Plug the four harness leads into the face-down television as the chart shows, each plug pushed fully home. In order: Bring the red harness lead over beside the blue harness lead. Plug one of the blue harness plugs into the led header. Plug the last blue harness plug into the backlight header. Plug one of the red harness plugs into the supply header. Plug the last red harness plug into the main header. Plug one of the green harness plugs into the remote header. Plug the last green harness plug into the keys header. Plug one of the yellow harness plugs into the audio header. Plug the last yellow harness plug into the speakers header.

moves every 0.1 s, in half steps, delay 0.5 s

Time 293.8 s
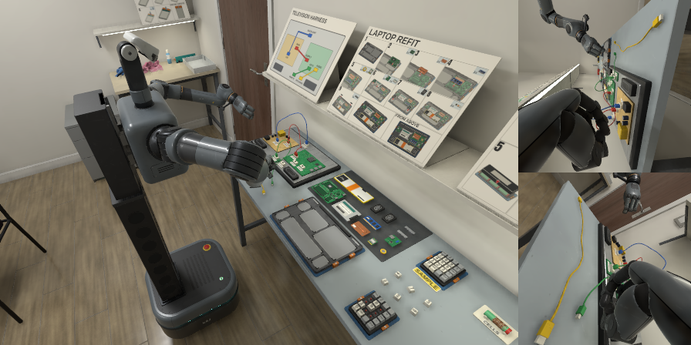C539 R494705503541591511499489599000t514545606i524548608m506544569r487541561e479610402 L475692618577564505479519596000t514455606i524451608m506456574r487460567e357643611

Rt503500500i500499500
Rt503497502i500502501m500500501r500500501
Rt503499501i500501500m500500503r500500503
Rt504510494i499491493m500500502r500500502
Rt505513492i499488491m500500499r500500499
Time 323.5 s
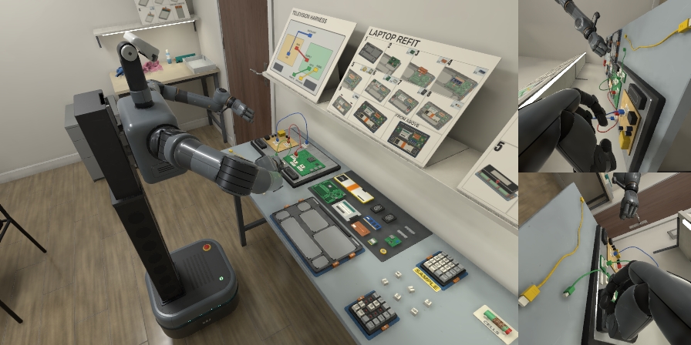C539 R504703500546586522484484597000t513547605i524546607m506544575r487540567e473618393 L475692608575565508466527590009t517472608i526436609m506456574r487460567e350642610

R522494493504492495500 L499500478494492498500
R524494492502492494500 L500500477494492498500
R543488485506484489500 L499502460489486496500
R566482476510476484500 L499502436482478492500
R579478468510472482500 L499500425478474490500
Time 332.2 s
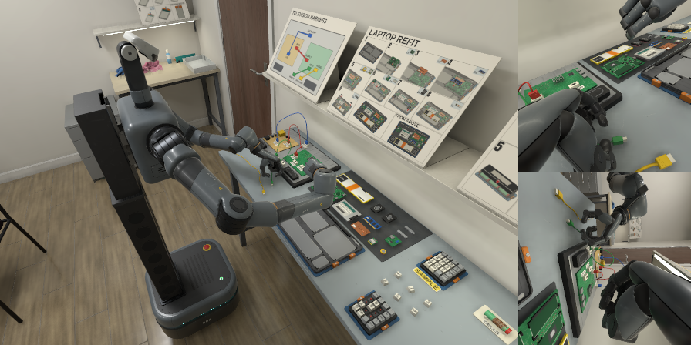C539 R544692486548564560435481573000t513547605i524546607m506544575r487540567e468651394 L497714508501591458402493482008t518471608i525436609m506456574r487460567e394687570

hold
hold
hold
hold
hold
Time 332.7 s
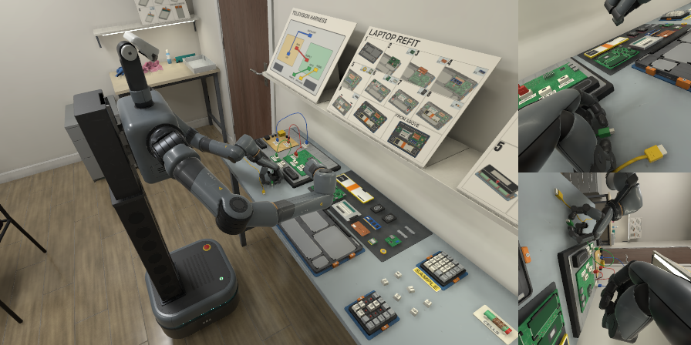C539 R544692486548564560435481573000t513547605i524546607m506544575r487540567e468651394 L496720505501593463402494481008t518471608i525437609m506456574r487460567e395689566

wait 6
Lt499500501
Li500501500
Lt500496500i500505500
hold
Li500505500
Lt500498500i500505500
Lt500498500i500505500
Lt500497500i500505500
Lt500499500i500502499
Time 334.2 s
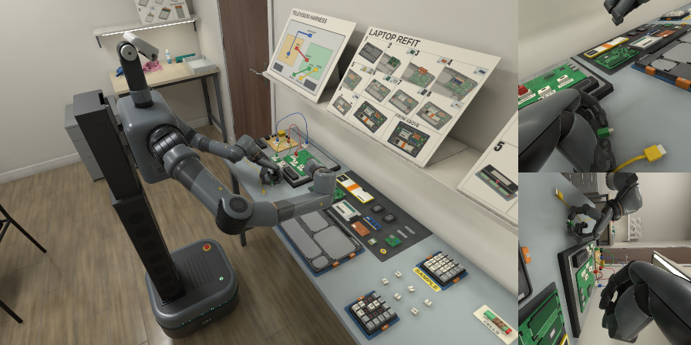C539 R544692486548564560435481573000t513547605i524546607m506544575r487540567e468651394 L496720505501593463402494481005t517469608i525439609m506456574r487460567e395689566

Lt500495498i499506497m500500498r500500497
Lt501492496i500508495m500500497
Lt501494498i500506497m500500497r500500497
Lt501495498m500500497r500500497
Lt501496499i500504498m500500497r500500497
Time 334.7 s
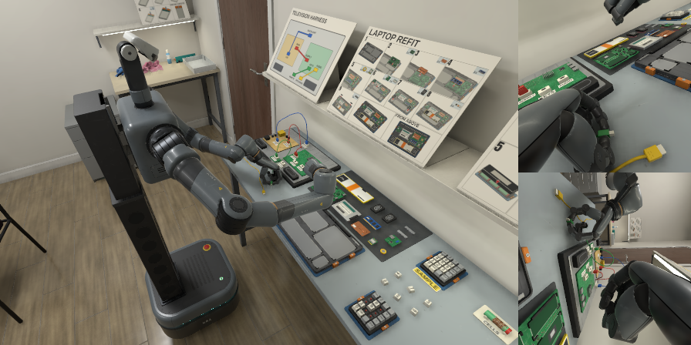C539 R544692486548564560435481573000t513547605i524546607m506544575r487540567e468651394 L496720505501593463402494481000t518466608i525445610m506456574r487460567e395689566

L500496500m500500497r500500497
L500488500i500505497m500500497r500500497
L497478501502506507500m500500497
L496474501504512514500m500500497r500499498
L494478500502518520500r500499498e537474515
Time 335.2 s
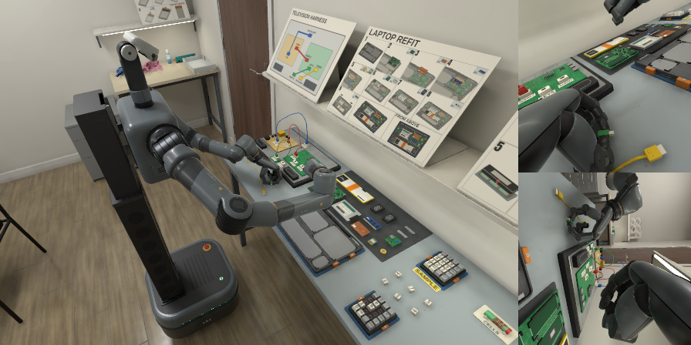C539 R544692486548564560435481573000t513547605i524546607m506544575r487540567e468651394 L496720505501593463402494481000t517466607i525446609m506456570r487459563e395689566

L492488499503520522500m500499498
L493500502503520522500t501495498r500499499
R500500500 L494512500503518520500
L494516500502512513500r500499499
L498514499t501496498
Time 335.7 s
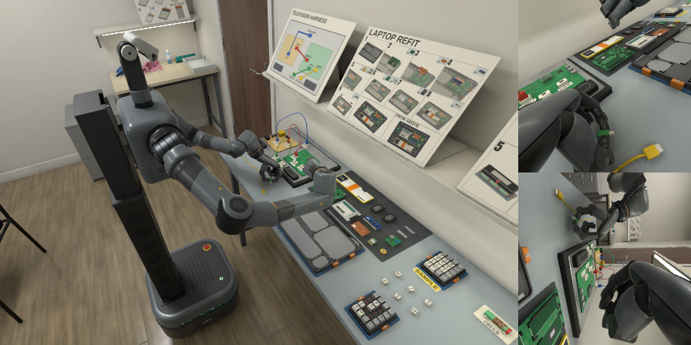C539 R544692486548564560435481573000t513547605i524546607m506544575r487540567e468651394 L495716505493593464402487487000t517466608i525446609m506456565r487459559e398687567

L500510500499500502500
hold
Li500504498
hold
hold
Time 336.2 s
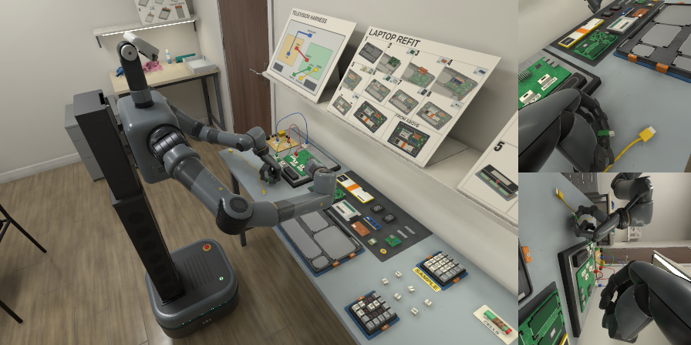C539 R544692486548564560435481573000t513547605i524546607m506544575r487540567e468651394 L493718505472591469404471502000t517466607i525446609m506455564r486457557e406682569

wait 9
Lt501497499i500503498
Lt500499500i500501500
Lt500501500i500499500
Lt500502500i500498500
Lt500502500i500498500
Lt500503500i500498500
Lt500506500i501492499m500501502r500501502
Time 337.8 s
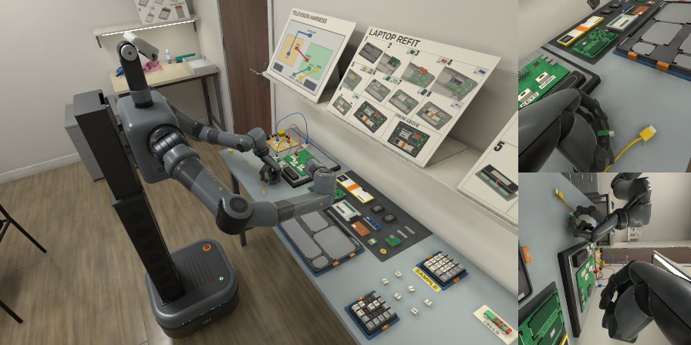C539 R544692486548564560435481573000t513547605i524546607m506544575r487540567e468651394 L492718505472591469404471501000t517466607i525446609m506455564r486457557e406682569

Lt500505500m500501505r500501505
Lt500502500m500501507r500501505
Lm500500507r500501506
L500498500t500499500m500500505r500501505
L500490500m500500503r500501504
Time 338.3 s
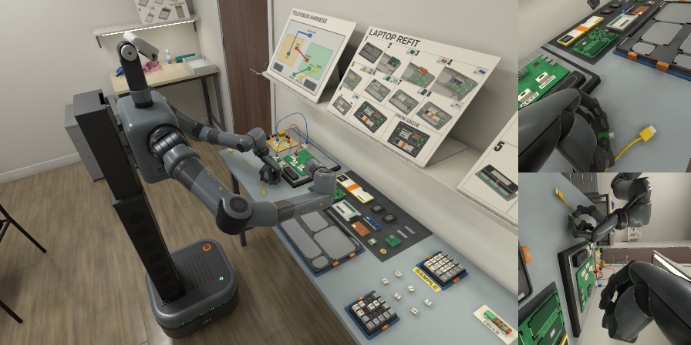C539 R544692486548564560435481573000t513547605i524546607m506544575r487540567e468651394 L492718505472591469404471501004t517469608i525443609m506455564r486457557e406682569

L499478504499500497500m500500502
L502470513493500491500
L506472525486498487500
L507480534479498482500
L508486537478498479500
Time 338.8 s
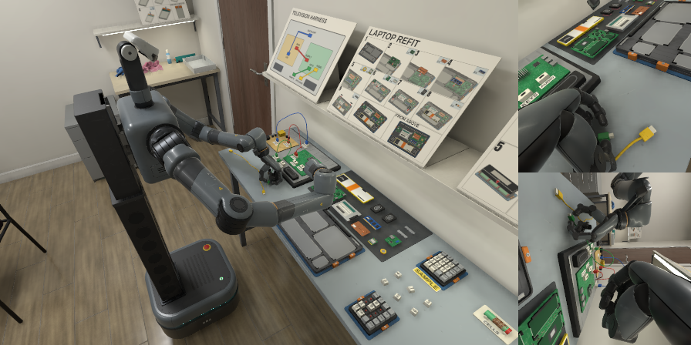C539 R544692486548564560435481573000t513547605i524546607m506544575r487540567e468651394 L492718505472591469404471501010t517472608i526436608m506456573r487459564e406682569

L508492532481498483500
L505496523486500487500
L502498511
hold
hold
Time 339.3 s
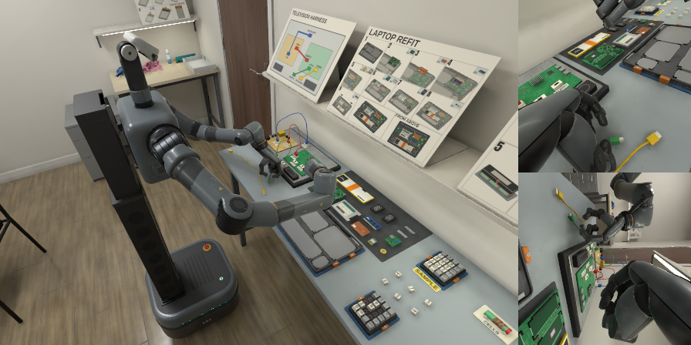C539 R544692486548564560435481573000t513547605i524546607m506544575r487540567e468651394 L494712510481589459402480503010t517472608i526436608m506456575r487460566e400683573

hold
hold
hold
hold
hold
hold
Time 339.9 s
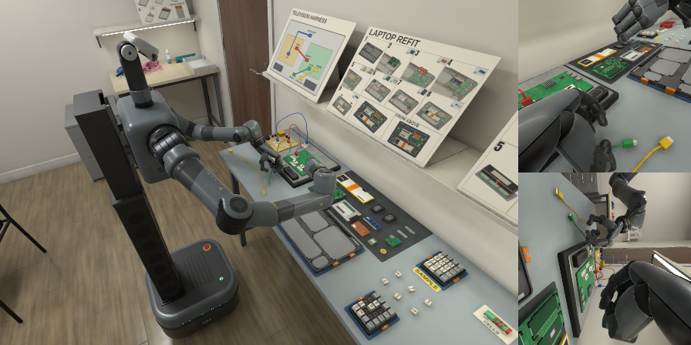C539 R544692486548564560435481573000t513547605i524546607m506544575r487540567e468651394 L495711515490586450401491504010t517472608i526436608m506456575r487460566e394685575

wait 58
L495504490503500499500t500497500i500503500
L491510478505500498500t501496499i500503499m500500499
L485516465507502498500t500499500i500501500m500500501
L483520458507504498500t500498499i500503499m500500499
L487524470507502498500t501493497i500507497m500500497r500500497
L495524485t500501500i500500501m500499500r500500501
L498518495t499502501m500500502r500500501
L498512499t499503502m500500502
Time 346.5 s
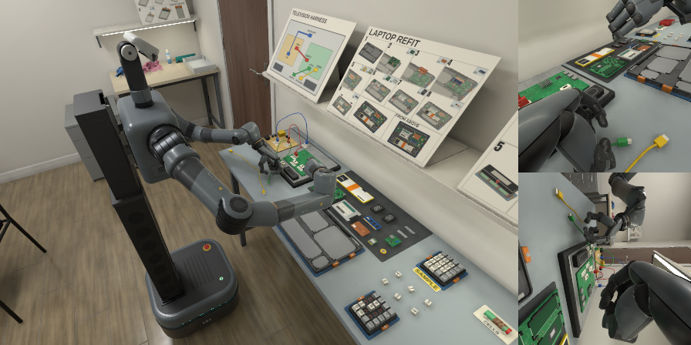C539 R544692486548564560435481573000t513547605i524546607m506544575r487540567e468651394 L494712511491587452400492504006t518469607i525438608m506456574r487460566e394686574

hold
L502502501
L509500499
L514498496
L514498496
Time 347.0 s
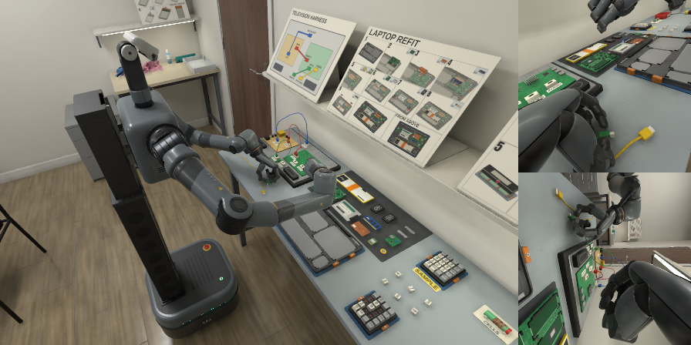C539 R544692486548564560435481573000t513547605i524546607m506544575r487540567e468651394 L492718506491589456400492505005t517469607i525439609m506456575r487460566e393688571

L515500495
L515500495
L514500496
L513500498
L510500497
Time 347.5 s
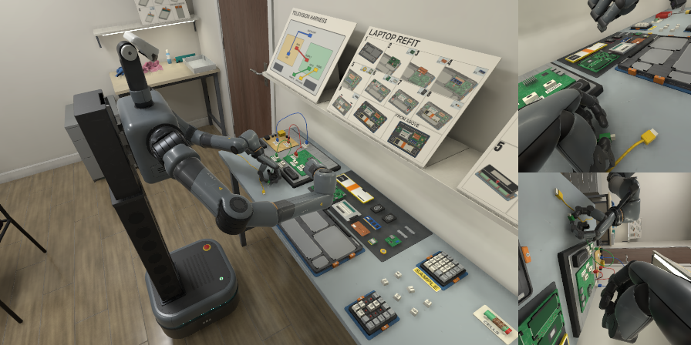C539 R544692486548564560435481573000t513547605i524546607m506544575r487540567e468651394 L494718505491589456400492505005t517469608i525439609m506456575r487460566e394687570

L505500498
hold
L499494502
L499488504
L499480510
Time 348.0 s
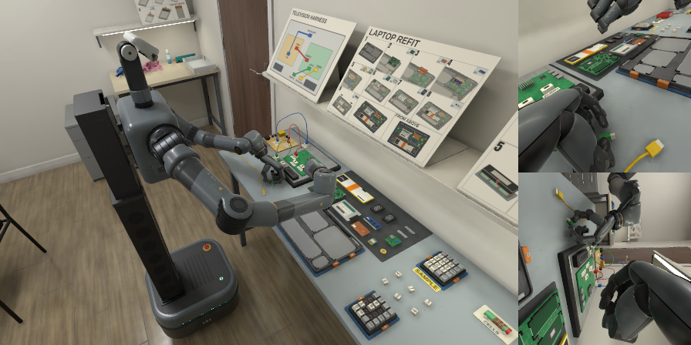C539 R544692486548564560435481573000t513547605i524546607m506544575r487540567e468651394 L498718504491589456400492505005t517469608i525439609m506456575r487460566e398687569

L498472518497500501500
L497470533493500502500
L496474543491500501500
L497482539493502502500
L496486528495502502500
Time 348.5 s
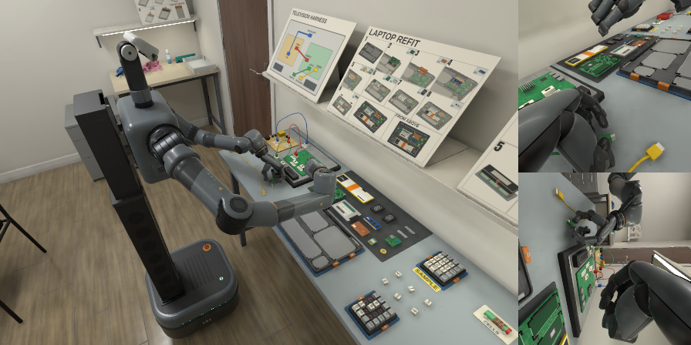C539 R544692486548564560435481573000t513547605i524546607m506544575r487540567e468651394 L498717505491589456400492505005t517469608i525439609m506456575r487460566e398686569

L499492515
hold
L499500502
hold
hold
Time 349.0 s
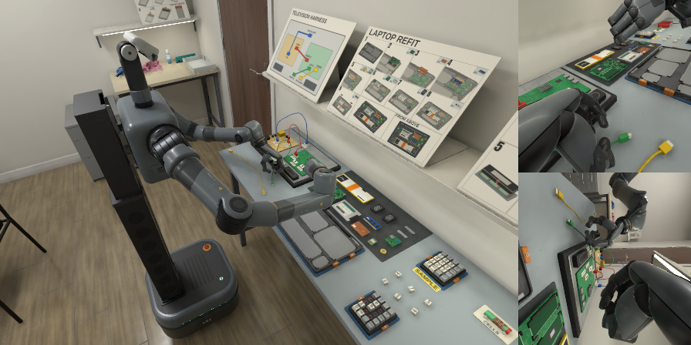C539 R544692487548564560435481573000t513547605i524546607m506544575r487540567e468651394 L497710514490587451401491506005t517469608i525439609m506456575r487460566e396685574

hold
hold
hold
hold
hold
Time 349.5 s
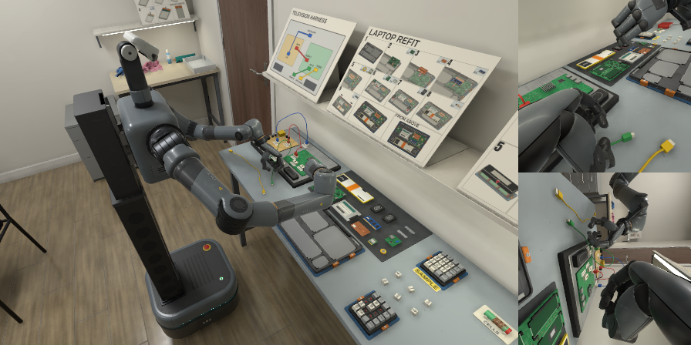C539 R544692486548564560435481573000t513547605i524546607m506544575r487540567e468651394 L497709515489586450401491506005t517469608i525439609m506456575r487460566e396684575

hold
hold
hold
hold
hold
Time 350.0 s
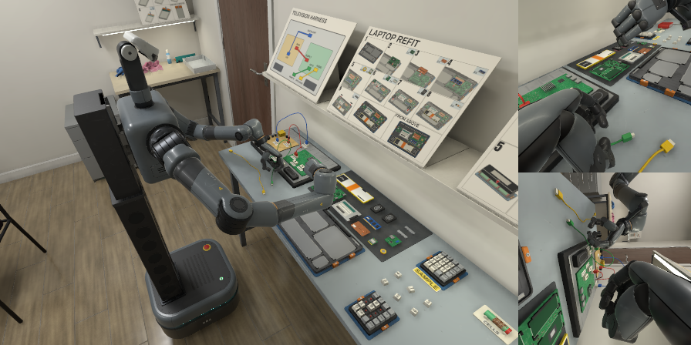C539 R544692486548564560435481573000t513547605i524546607m506544575r487540567e468651394 L497709515489586450401491506005t517469608i525439609m506456575r487460566e396684575

hold
hold
hold
hold
hold
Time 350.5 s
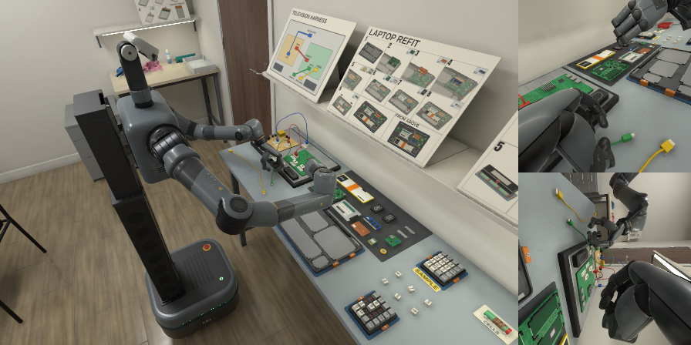C539 R544692486548564560435481573000t513547605i524546607m506544575r487540567e468651394 L497709515489586450401491506005t517469608i525439609m506456575r487460566e396684575

hold
hold
hold
hold
hold
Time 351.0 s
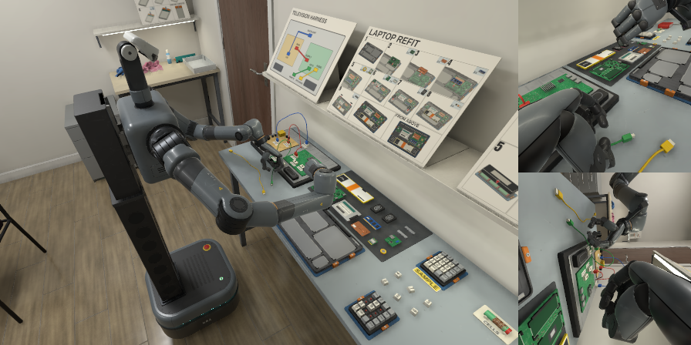C539 R544692486548564560435481573000t513547605i524546607m506544575r487540567e468651394 L497709515489586450401491506005t517469608i525439609m506456575r487460566e396684575

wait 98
L499504491504494499500t500502500i500498500
L496510482509490499500
L493518470511484498500i500498500
L494522462514480496500e499516472
L494524462516482497500
L495526471513484498500
L497526484507490498500
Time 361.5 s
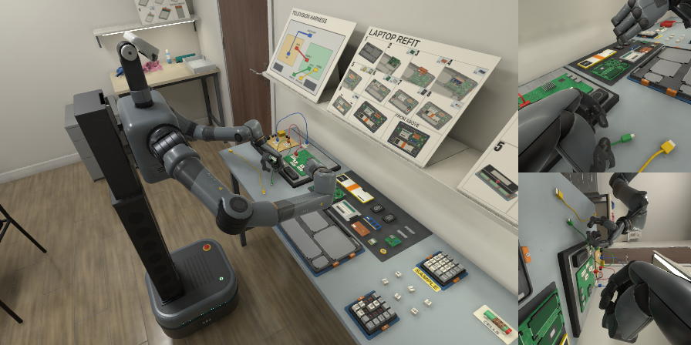C539 R544692486548564560435481573000t513547605i524546607m506544575r487540567e468651394 L497710514491587452400491503006t517470608i525438609m506456575r487460566e396684574

L498524493
L499518497
L500512500
hold
hold
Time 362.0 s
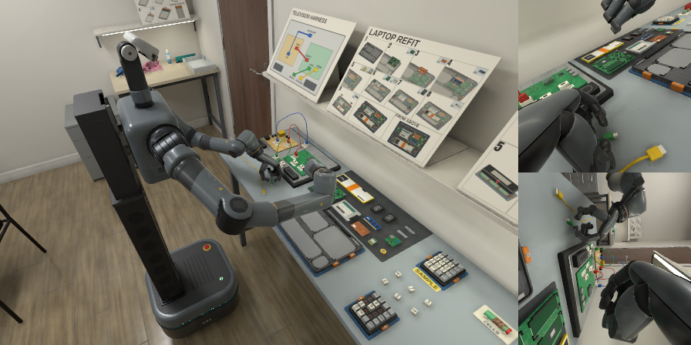C539 R544692486548564560435481573000t513547605i524546607m506544575r487540567e468651394 L496717505499593462401493486008t517471608i525436609m506456575r487460566e395688567

hold
hold
hold
hold
hold
Lt500501500
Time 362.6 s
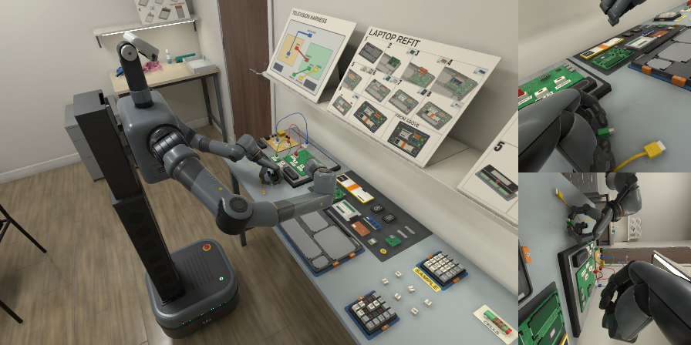C539 R544692486548564560435481573000t513547605i524546607m506544575r487540567e468651394 L496720505500593463401494486009t517471607i525436609m506456575r487460566e394689566

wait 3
Lt500498500i500502500
Lt500495500i499505500
hold
Li499505500
Lt500498500i499505500
Li499505500
Lt500497500i499505499
Lt501498499i500503498
Lt501494497i499507496m500500497r500500497
Lt501490496i499510494
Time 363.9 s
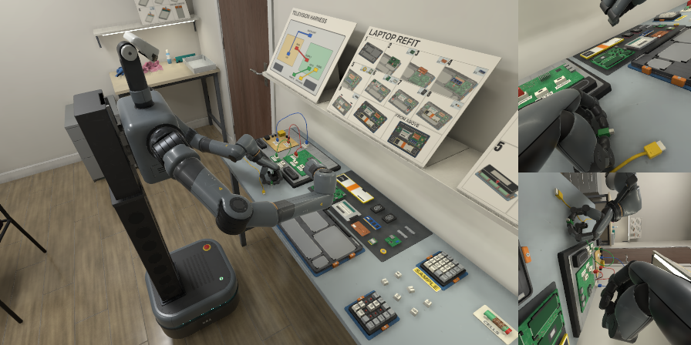C539 R544692486548564560435481573000t513547605i524546607m506544575r487540567e468651394 L496720505500593463401494486001t517467607i525442609m506456575r487460566e394689566

Lm500500497r500500497
Lm500500497r500500497
Lt502491496m500500497r500500497
L499494502m500500497r500500497
L497484501502502501500
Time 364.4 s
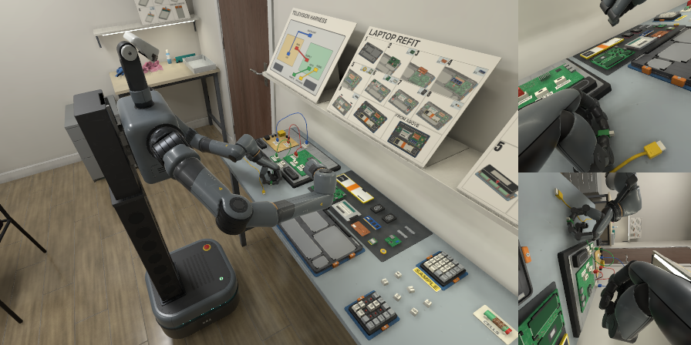C539 R544692486548564560435481573000t513547605i524546607m506544575r487540567e468651394 L496720505500593463401494486000t517466607i525446609m506456573r487460565e394689566

L489478507503510503500m500500497r500499497
L478480515505520510500
L472484520506528513500m500500497r500499498
L470488519506530513500
L470490519508530513500m500499498r500499499
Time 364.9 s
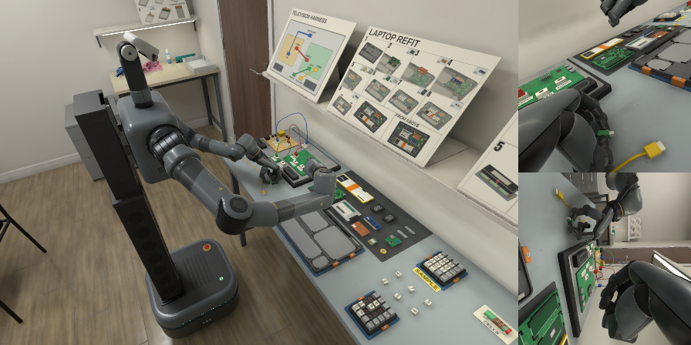C539 R544692486548564560435481573000t513547605i524546607m506544575r487540567e468651394 L496719505499593463401494486000t516465607i525446609m506456569r487460560e394689566

L470490519507530515500
L470494519507530515500
L470496519507530515500
L469498521505530515500
L470498519506530513500
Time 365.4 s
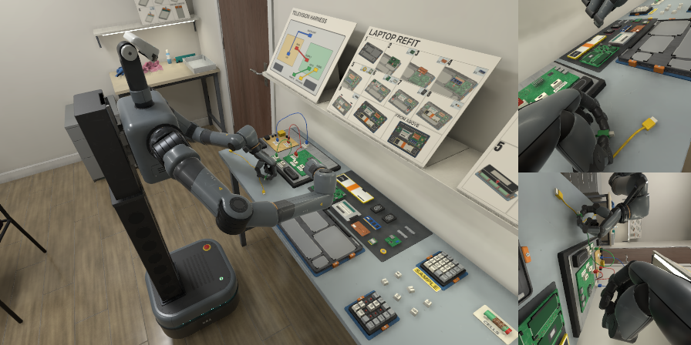C539 R544692486548564560435481573000t513547605i524546607m506544575r487540567e468651394 L488715510483594470401485507000t516465607i525446609m506456565r487458557e396685573

L468500518508530513500
L468502518507530515500
L471508517505528515500
L473512516506526513500
L483514511504516508500
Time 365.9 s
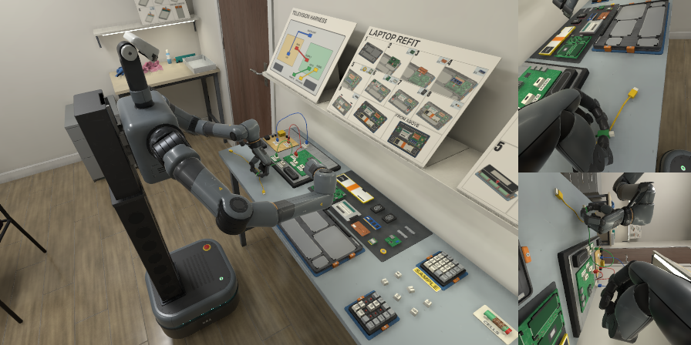C539 R544692486548564560435481573000t513547605i524546607m506544575r487540567e468651394 L479714515464592483410471533000t516465607i525446609m506455564r487458557e399679580

L494514504501506503500
L498510499
hold
L500500500
hold
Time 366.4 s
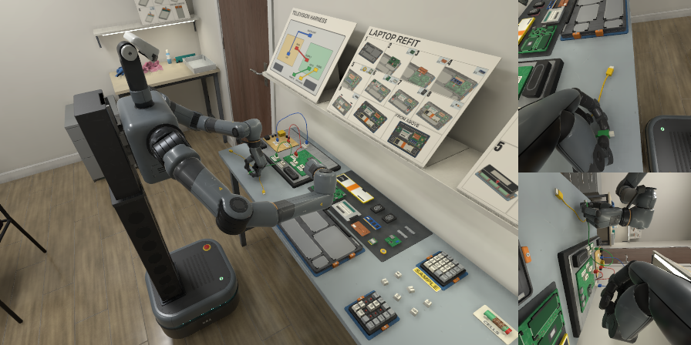C539 R544692486548564560435481573000t513547605i524546607m506544575r487540567e468651394 L471716521451587501426458553000t516465607i525446609m506455564r486458557e402675583

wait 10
Lt502493497i500507496
Lt501498499i500502499
Lt500501500i500499500
Lt500502500i500498500
Lt500502500i500498500
Lt500503500i500498500
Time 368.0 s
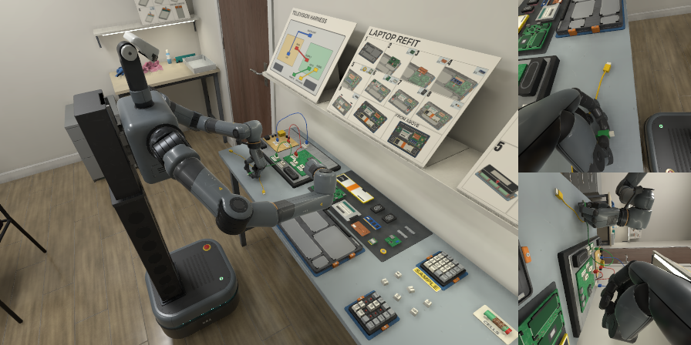C539 R544692486548564560435481573000t513547605i524546607m506544575r487540567e468651394 L470717521451587501427458554000t516465607i525446609m506455564r487458557e402675583

Lt501506500i501492499m500501502r500501502
Li501492499m500501505r500501505
Lt501502500m500500506r500501505
Lm500500506r500501506
L500498500m500500506r500501505
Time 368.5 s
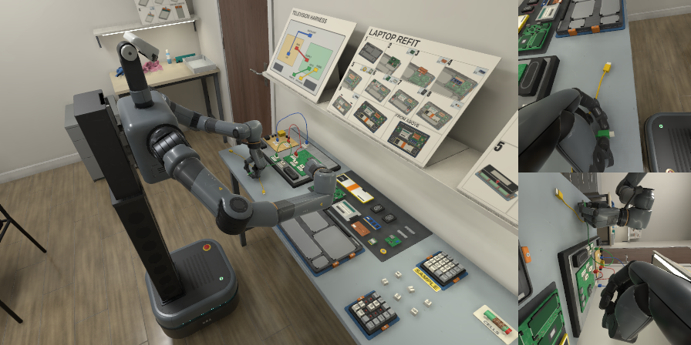C539 R544692486548564560435481573000t513547605i524546607m506544575r487540567e468651394 L470717521451587501427458554002t516468607i525443610m506455564r486458557e402675583

L500490500
L502480501498500499500r500500502
L506474506491500497500m500500501
L512472513481498493500
L517482517473498493500
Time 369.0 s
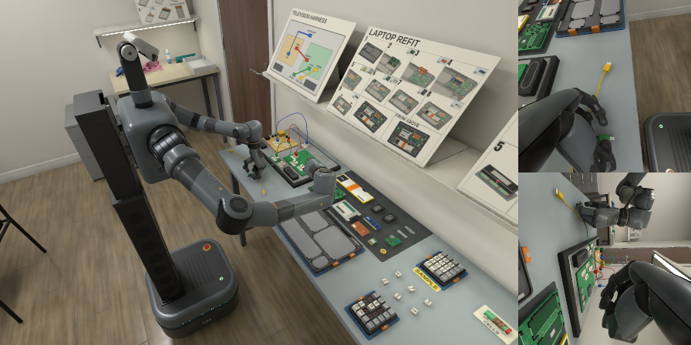C539 R544692486548564560435481573000t513547605i524546607m506544575r487540567e468651394 L470717521451587501427458554010t517472607i526436609m506456571r487460564e402675583

L521494520469498491500
L521498520468496489500
L519498517470496489500
L516498516475498491500
L512498513483498494500
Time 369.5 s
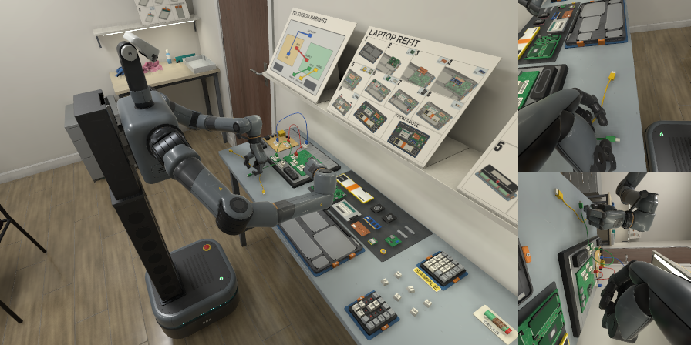C539 R544692486548564560435481573000t513547605i524546607m506544575r487540567e468651394 L473711522454588492425466557010t517472607i526435609m506456575r487460566e400675584

hold
L502500501498500499500
hold
hold
hold
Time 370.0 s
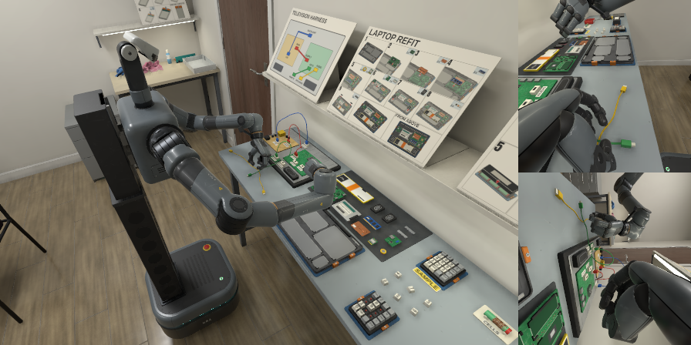C539 R544692486548564560435481573000t513547605i524546607m506544575r487540567e468651394 L478710526463586466422490561010t517472607i526435609m506456575r487460566e393678585

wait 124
L493504495501506498500t500499500i500501500
L484508490504514495500t501497499i500503499m500500499r500500499
L477512486506520489500t500499500i500501500m500501500r500500501
L472516482508524488500m500500501
L471520481508526488500m500500501r500500501
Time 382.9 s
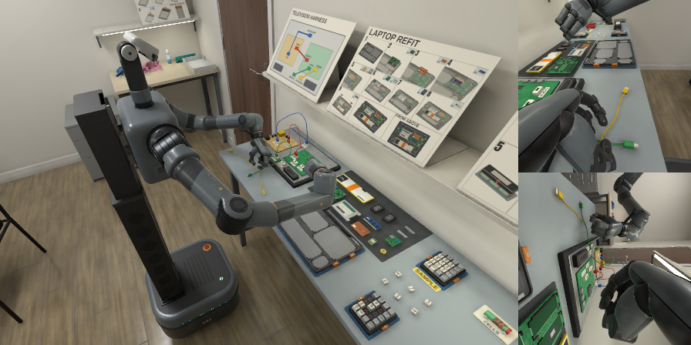C539 R544692486548564560435481573000t513547605i524546607m506544575r487540567e468651394 L479710526463586466422491561010t517472607i526435609m506456575r487460566e393679585

L472524482507524487500
L483526488505514493500
L493526495503506497500
L498520499
L500512500
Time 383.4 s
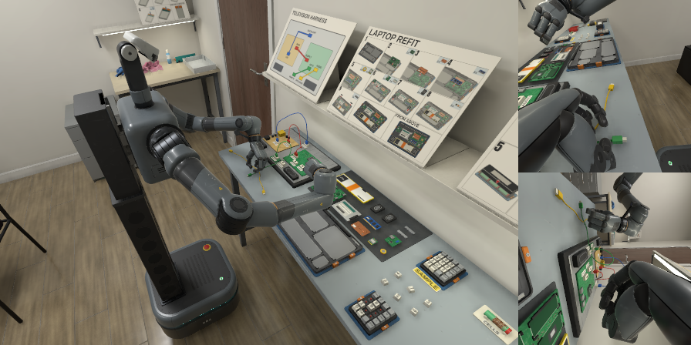C539 R544692486548564560435481573000t513547605i524546607m506544575r487540567e468651394 L473714523466591478434493575007t517471607i525437609m506456575r487460567e392679585

L500506500
hold
hold
hold
hold
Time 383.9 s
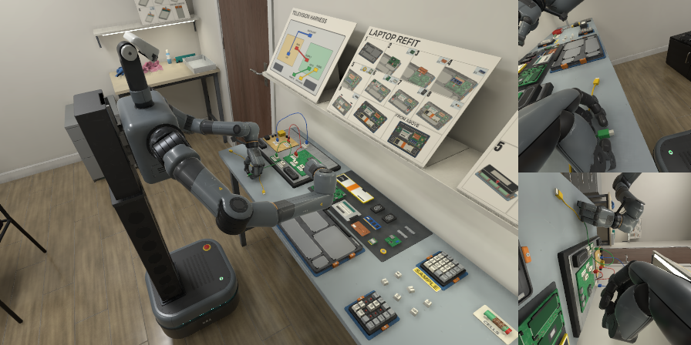C539 R544692486548564560435481573000t513547605i524546607m506544575r487540567e468651394 L470720521468593482439494579008t517471607i525437609m506456575r487460567e391680584

Lt499501501
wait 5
Lt499501501
Lt500498501i500503500
Lt500496500i500505500
hold
Li500505500
Lt500498500i500505500
Lt500498501i500505500
Lt500500501i500502500
Lt500498499i500503498m500500499r500500499
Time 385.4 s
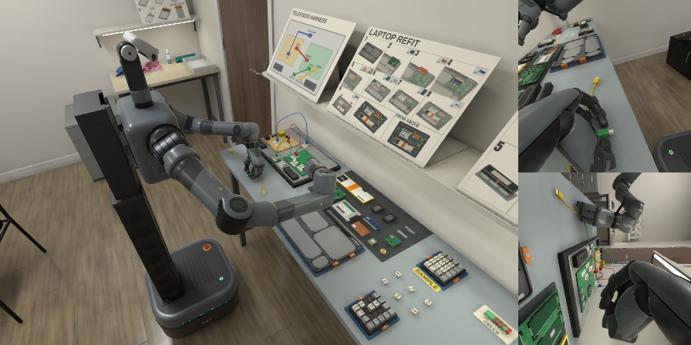C539 R544692486548564560435481573000t513547605i524546607m506544575r487540567e468651394 L470720521468593483439494579004t518469607i525440609m506456575r487460567e391680584

L500500500t500494498i499506496m500500497r500500497
L500492500t501491497i500509495
L503478499498498499500t501493498i500507496m500500497r500500497
L509454493498490499500t501496499i500505498m500500497r500500497
L517434487497480497500t501497499i500504498m500500497r500500497
